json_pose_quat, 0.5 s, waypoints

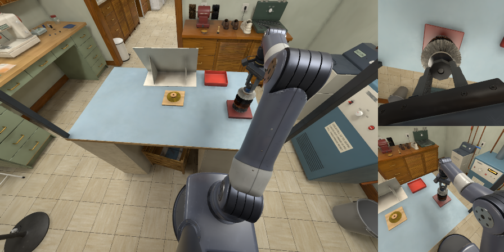R 599 -137 1045, -1 0 -100, 88 47 -1, 38. Base. Head 4 56. Camera 13 158 1492, 56 4 -83, 7 -100 0
{"arm": {"position": [0.599, -0.137, 1.045], "rotation": [0.001, -0.513, -0.858, 0.003], "gripper": 0.038}, "base": [0.000, 0.000, 0.000], "head": [0.068, 0.978]}

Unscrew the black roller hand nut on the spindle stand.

{"arm": {"position": [0.598, -0.138, 1.046], "rotation": [0.003, 0.007, -1.000, -0.001], "gripper": 0.028}, "head": [0.067, 0.976]}
